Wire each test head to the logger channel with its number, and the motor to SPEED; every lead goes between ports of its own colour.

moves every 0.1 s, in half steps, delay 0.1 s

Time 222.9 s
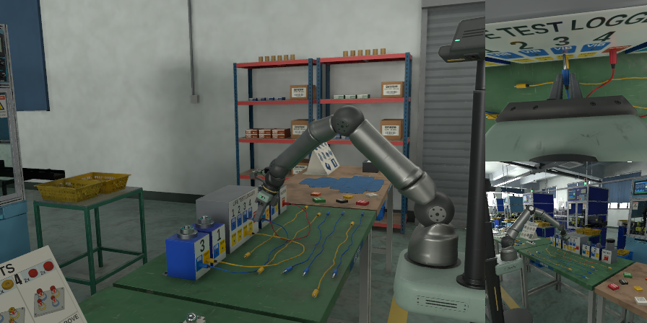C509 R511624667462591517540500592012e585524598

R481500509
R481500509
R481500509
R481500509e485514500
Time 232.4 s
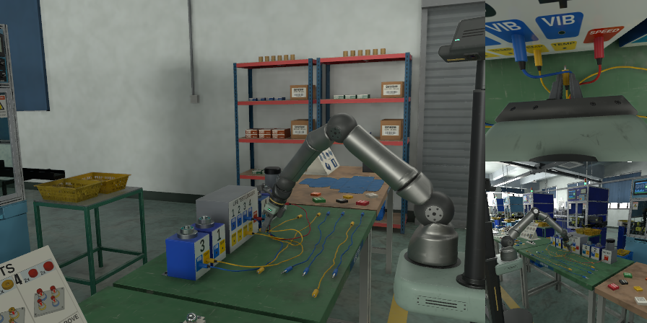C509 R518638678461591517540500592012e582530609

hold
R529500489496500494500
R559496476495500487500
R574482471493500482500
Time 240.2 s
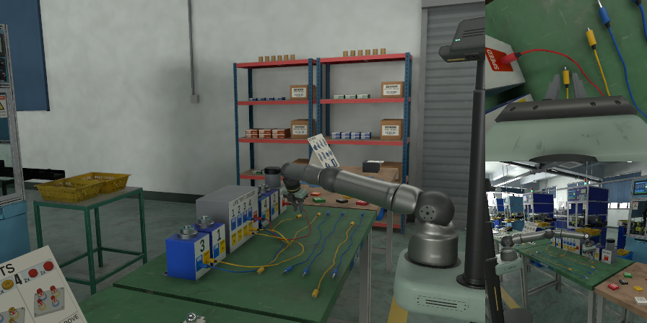C509 R564640754522590536576507436023e583581649

R500500500
R500502500
R497516501
R497530501
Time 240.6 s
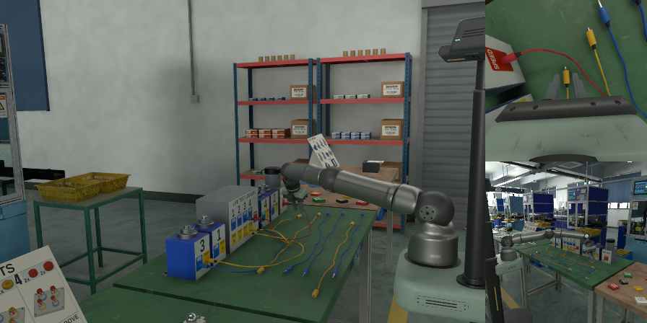C509 R564640754523590536576507436023e583581649

R497532501
R500524500
R500514500
hold
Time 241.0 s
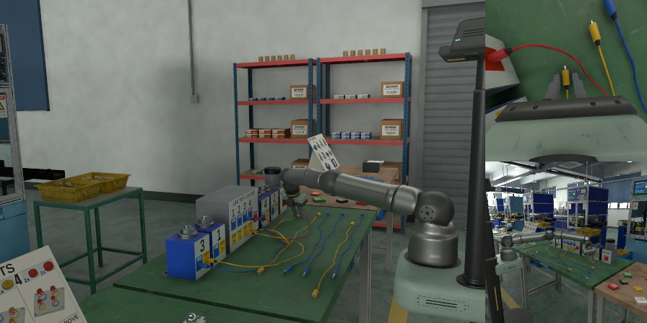C509 R563646754523590536576507436023e583585649

R500500500
R500500500500500500477
hold
hold
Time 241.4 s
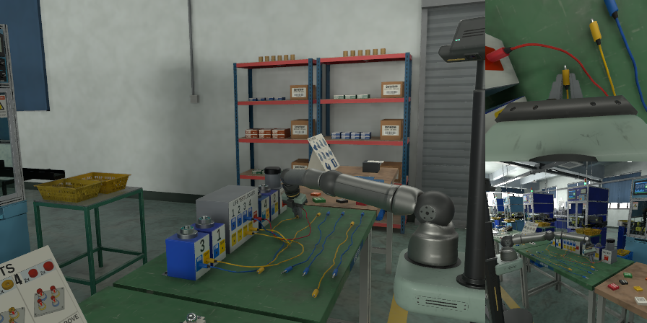C509 R563646754523590536576507436012e583585649

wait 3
R501474498500494500500
R499450497500488500500e486468483
R495442496500478500500
R493448497498468499500
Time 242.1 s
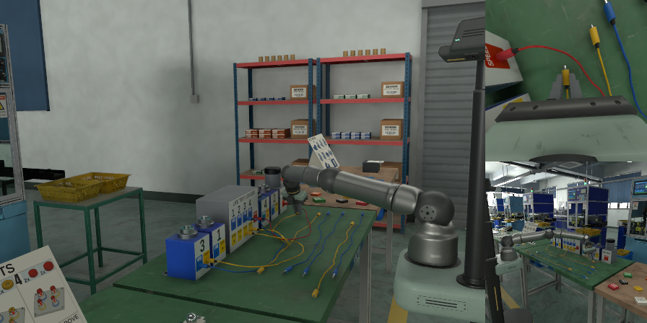C509 R563641754521590537579507439012e582581647

R493448495498464499500
R493448495501462498500
R492448494501462498500
R490448493499464497500
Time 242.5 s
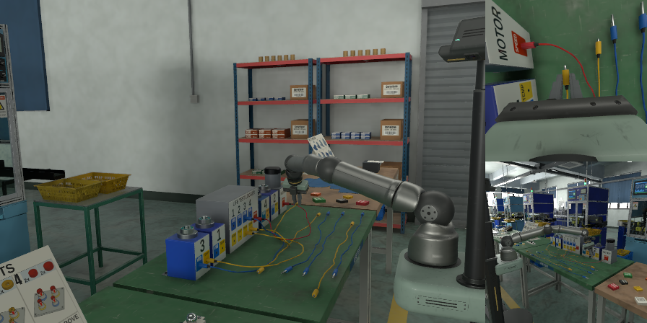C509 R562629753511590541592506462012e580569642

R490450489498464499500
R487452485498464499500
R483454479501462498500
R480462471501462498500
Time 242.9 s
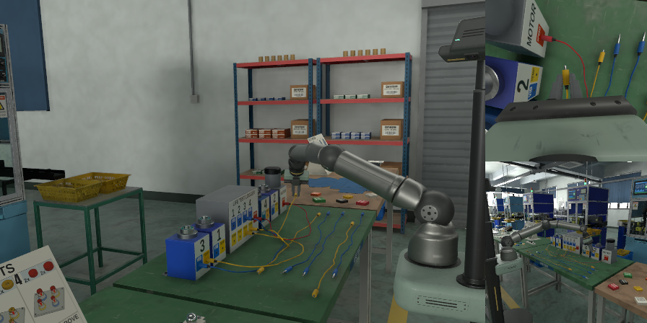C509 R559618751500591542599505490012e581558639

R477470464501464498500e500456471
R472478459499464497500e498462469
R471490457498464499500e502462470
R472496455500462500500e506462472
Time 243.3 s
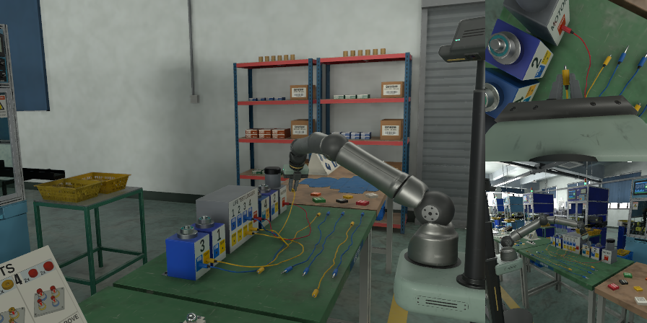C509 R554611743489591541598503518012e582548632

R472504455501462498500
R470512454501464498500
R474522460500464500500
R477530464498462499500
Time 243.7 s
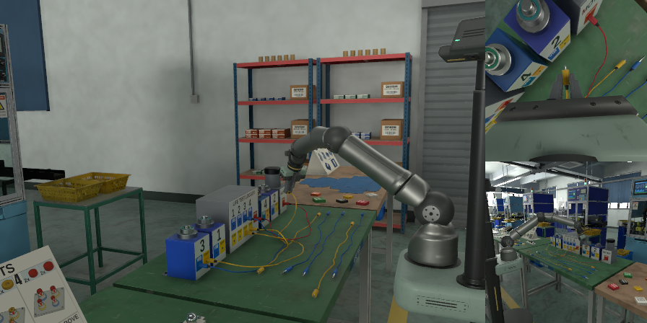C509 R548612733479590537589502545012e583540626

R482538472501462498500
R486546478501464498500
R489548484500464500500
R492550488500462500500
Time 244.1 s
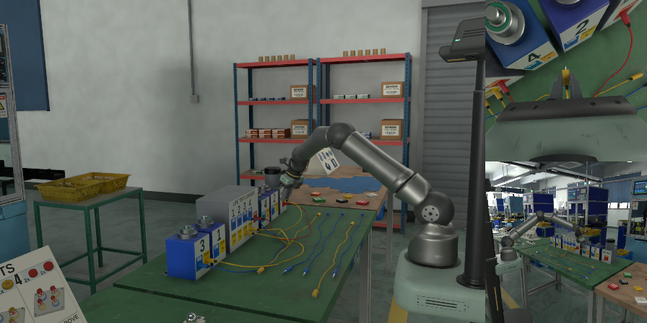C509 R543620726470591530573501569012e586538627

R491550490503462499500
R489550491503464499500
R483546495500470500500e499528528
R479538502500476500500
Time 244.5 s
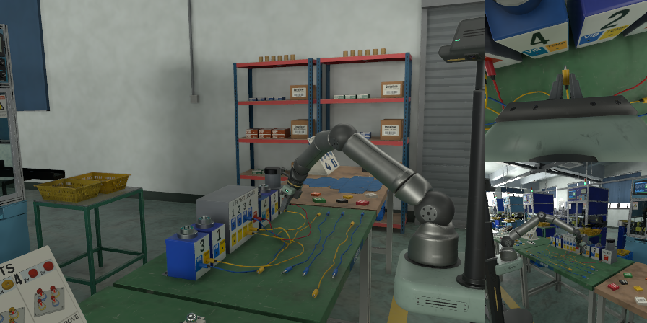C509 R541632724463591521550500587012e589541633

R484524502500486500500
hold
hold
hold
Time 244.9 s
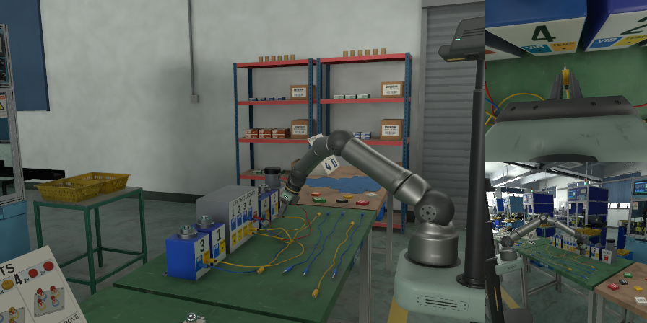C509 R538637724461591517540500592012e588545637

R486500507
R473498512
R469500515
R475500513
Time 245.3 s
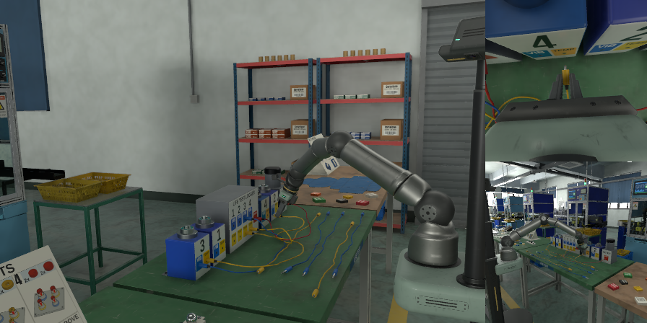C509 R535637726461591517540500592012e587548638

R478500510
R482500507
R483498508501500503500
R483498508503500503500
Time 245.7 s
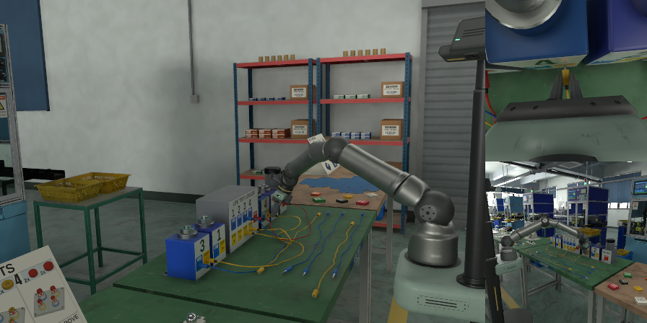C509 R530637728462591517540500592012e586552640

R479498508502500505500
R476498509504500506500
R481498509
R483498508
